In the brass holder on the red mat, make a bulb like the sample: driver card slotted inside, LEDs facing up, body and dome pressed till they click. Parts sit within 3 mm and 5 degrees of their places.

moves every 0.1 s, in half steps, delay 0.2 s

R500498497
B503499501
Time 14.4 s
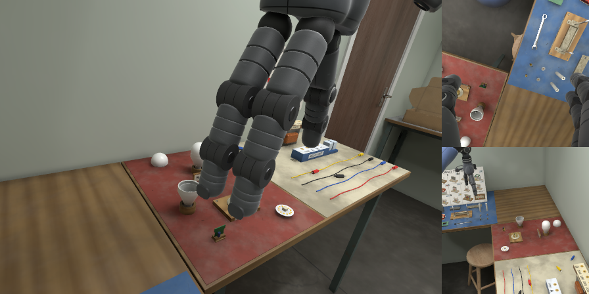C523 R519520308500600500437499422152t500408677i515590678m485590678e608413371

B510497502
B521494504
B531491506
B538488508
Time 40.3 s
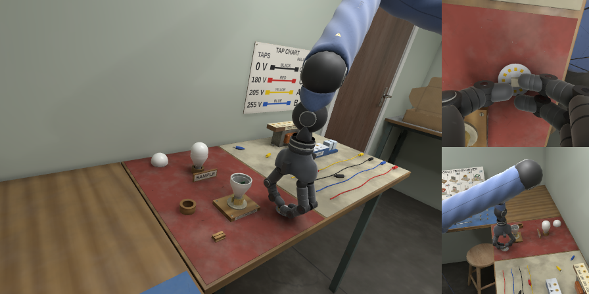C523 R556595387500600500561500421003t500486659i515513661m485509659e605441455

R477434499
R451424500500504500500
R428426499502506499500e496458473
R412434501502506499500e482464464
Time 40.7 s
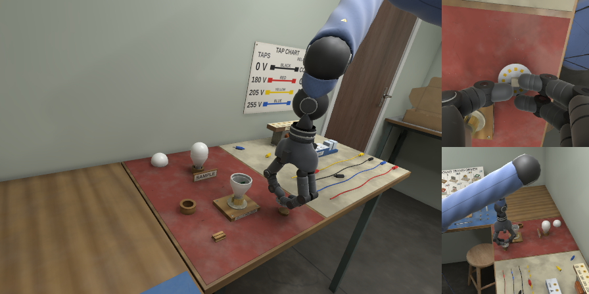C523 R552584387500600500560500420003t500486659i515513661m485509659e608433454

R404446500500506500500e474474464
R405460501e468492469
R415476502501504502500e463502472
R438494500501504502500
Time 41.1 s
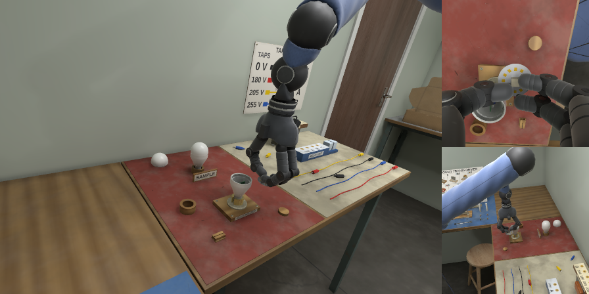C523 R534571387500600500557500418003t500486659i515513661m485509659e603427446

R464506498
R486512498
R496510498
hold
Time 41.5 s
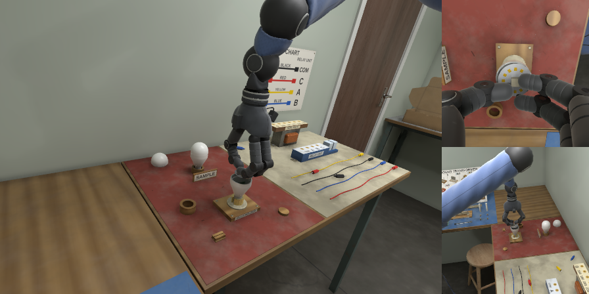C523 R522571388500600500555500416003t500486659i515513661m485509659e598429443

hold
hold
R500506497
R500512497500502500500
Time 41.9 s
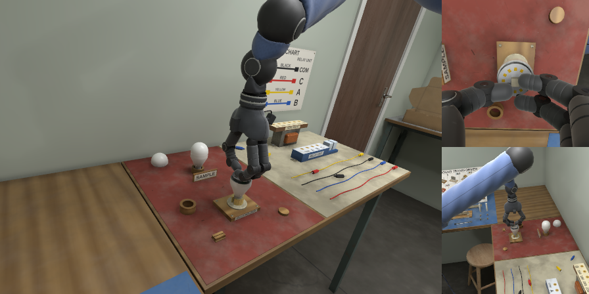C523 R522572388500600500555500417003t500486659i515513661m485509659e598430443

R500516497
R500512497
R500508497
hold
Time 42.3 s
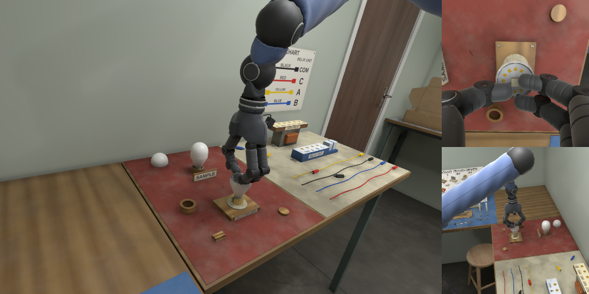C523 R522575388500600500554500416003t500486659i515513661m485509659e597432444

hold
hold
Rt500502499i500498499
Rt500500499i500499500
Rt500498500i500502500m500502500
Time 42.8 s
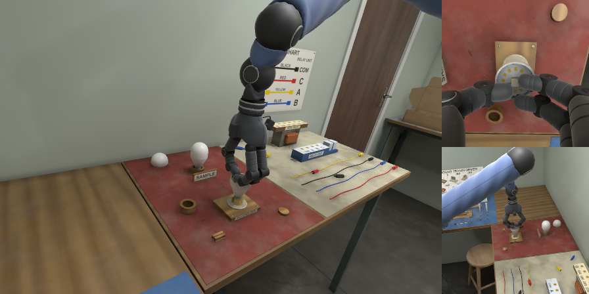C523 R522576388500600500554500416003t500485659i515513661m485509659e597432444

Rt500497500i500503500m500503500
Rt500495500i500505500m500505500
Ri500504500m500506501
Rt500498500m500505501
Rm500504501
Ri500500499
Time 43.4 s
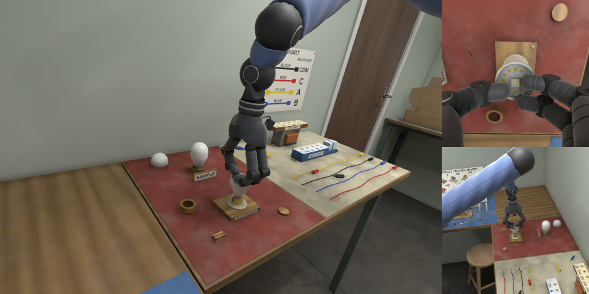C523 R522576388500600500554500416013t500481659i515517661m485515659e597432444

hold
R500486497t500496500i500504500m500505500
R500470497
R500456497i500504500
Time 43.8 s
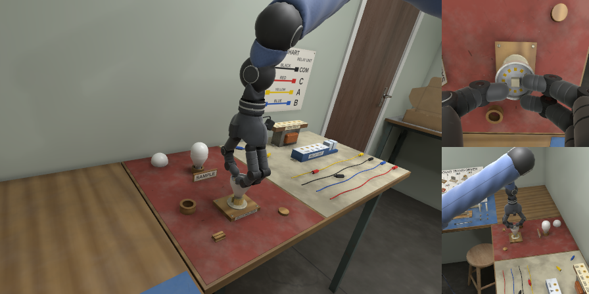C523 R522575388500600500554500416016t500480659i515518660m485518660e597432444

R500456497m500501500e514474492
R500466497
R500482497
R500494497
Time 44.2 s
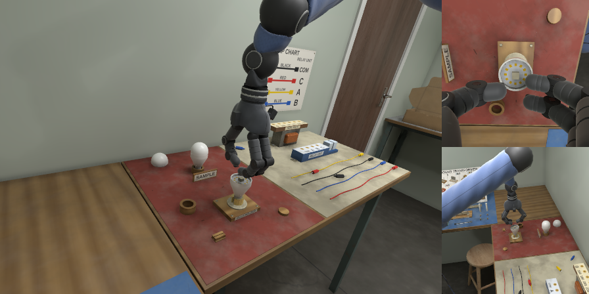C523 R522567388499600500554500416023t500477659i515522660m485522660e600427442

hold
hold
Rt500498503i500502503m500503503
Rt500485513i500517513m500517513
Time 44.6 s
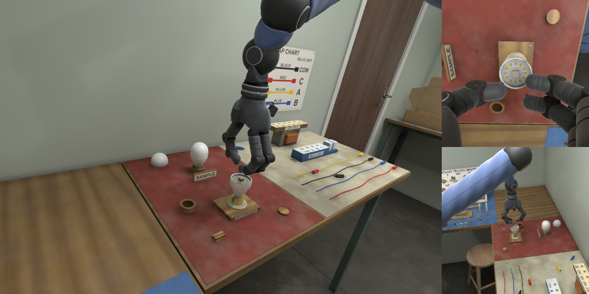C523 R522567388500600500554500416023t500476659i515522660m485522660e600426442

Rt500461520i500542520m500542520
Rt500444515i500555515m500555515
Rt500453505i500549504m500549504
Rt500470498
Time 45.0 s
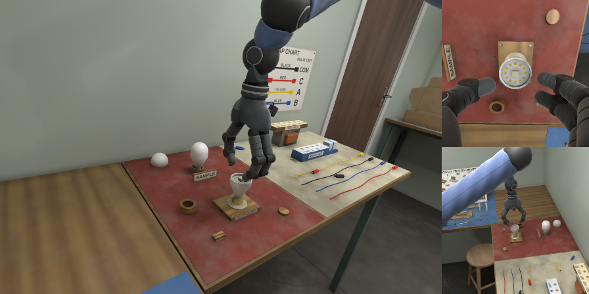C523 R522567388500600500554500416099t500440679i515561681m485561681e600426442

Rt500486497i500513497m500513497
hold
hold
R487488507500508500500t500508500i500492500m500491500
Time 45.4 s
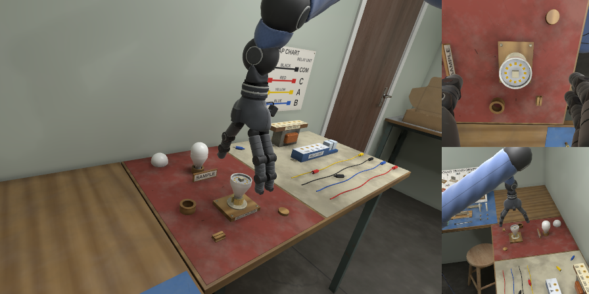C523 R522567388500600500554500416152t500409677i515590678m485590678e600426442

R471478521500516500500t500512500i500488500m500488500
R450476540502524499500t500511500i500489500m500488500
R430480557502532499500t500508499i500489499m500489499e482512496
R419486565500538500500t500506500i500489500m500489500e475520493
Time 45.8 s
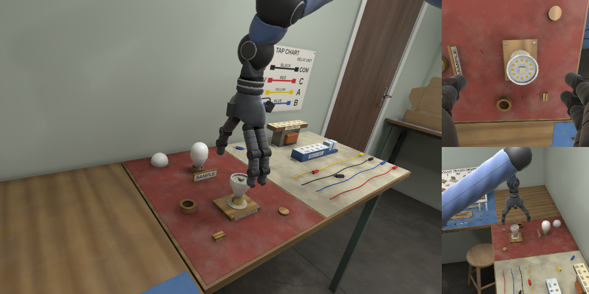C523 R517564393500600500546500411136t500420677i515578678m485578678e600427442

R414490569501540502500t500506500i500489500m500488500e470528492
R414496569503540500500t500506500i500488500m500488500e465534488
R416498568503540500500t500507499i500488500m500488500e460536485
R414504569503540500500t500508499i500488500m500488500e454542481
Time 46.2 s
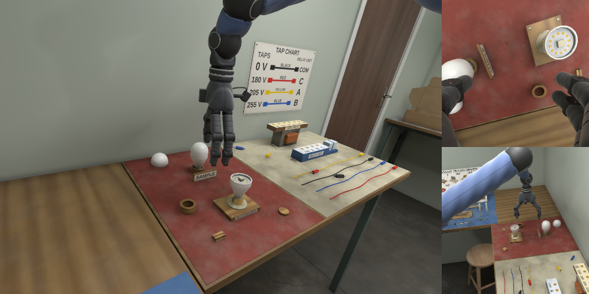C523 R499562407501600499519499402114t500428677i515565678m485564678e594431440

R413506572502540503500t500508500i500488500m500488500e450546479
R417512566502538503500t500509500i500488500m500488500
R418518568504540502500t500510500i500495500m500495500
R419528565503540500500t500510500i500495500m500495500
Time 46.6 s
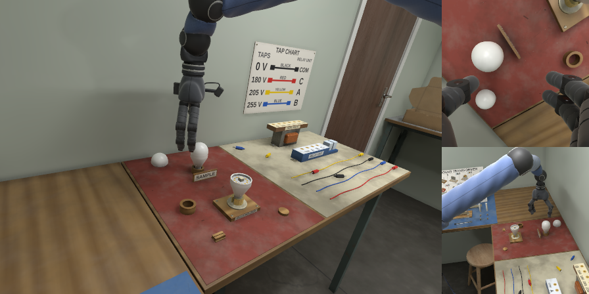C523 R481563422501600499490499400090t500438677i515550678m485549678e585440436

R419536562503540500500t500510500i500496500
R429550556504538502500t500510500
R442560546504536502500t500502500i500497500m500497500
R465556527504528502500t500502500i500499500m500499500
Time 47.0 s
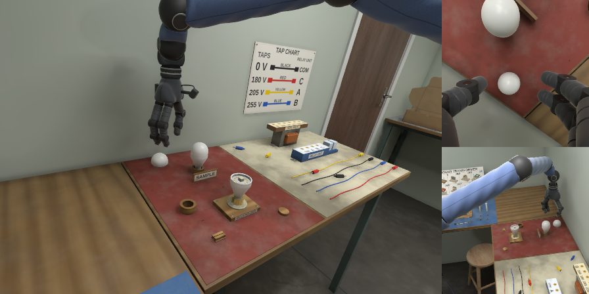C523 R465571436502600499462500407072t500450677i515545678m485545678e571455428

R485544510502518503500t500502500i500498500m500499500
R497524502502510503500t500506499i500496499m500497499
Rt500501500i500499500m500499500
Rt500501500i500501500m500501500
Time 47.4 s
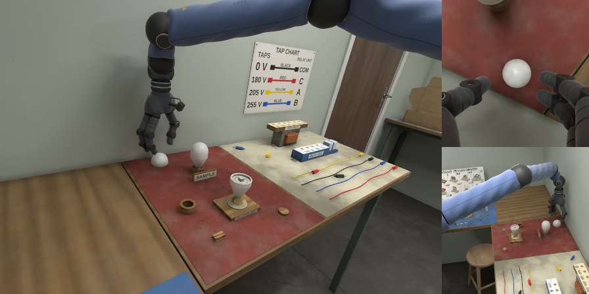C523 R460581440501600499449500414067t500454676i515543678m485543678e567466426

hold
R502500496i500502500
R501514494e489514488
R501528492
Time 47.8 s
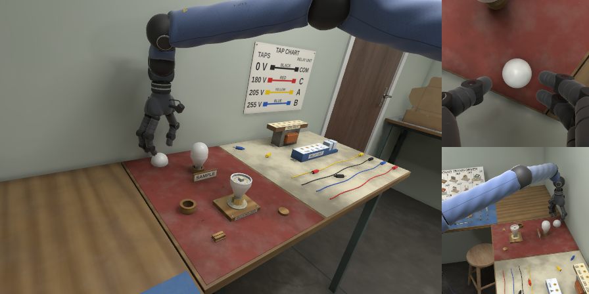C523 R460581440500600500449500414067t500454676i515543678m485544678e567466426

R501540492
R502544496
R500540497e490552500
R500528497e493544500
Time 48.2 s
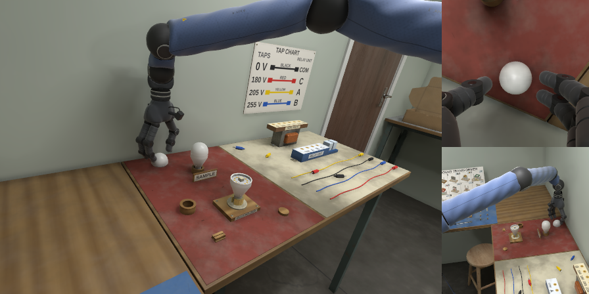C523 R460589440500600500449500414067t500454676i515544678m485544678e566470426

Re493530497
R502500496
R502496496
Rt500504500i500496500m500496500
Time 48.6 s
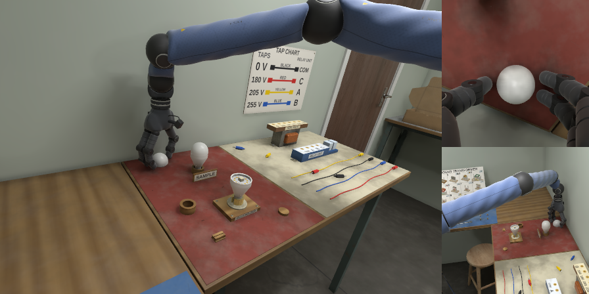C523 R460593440500600500449500414067t500454676i515544678m485544678e566475427

Rt500505500i500495500m500495500
Rt500505500i500495500
Rt500505500i500495500m500495500
Rt500505500i500495500m500495500
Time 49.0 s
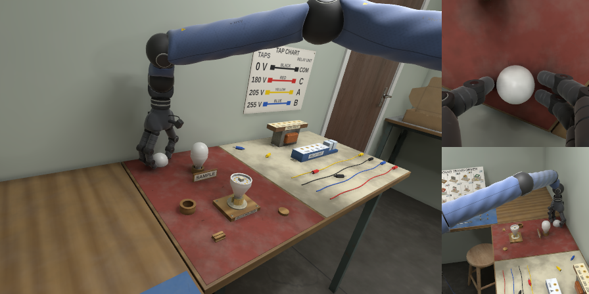C523 R460593440500600500449500414059t500459676i515540678m485540678e566475427

Rt500505500i500495500m500495500
Rt500505500i500495500m500495500
Rt500499500i500495500m500499500
Rt500505499i500497499m500497499
Rt500511497i500493498m500493498
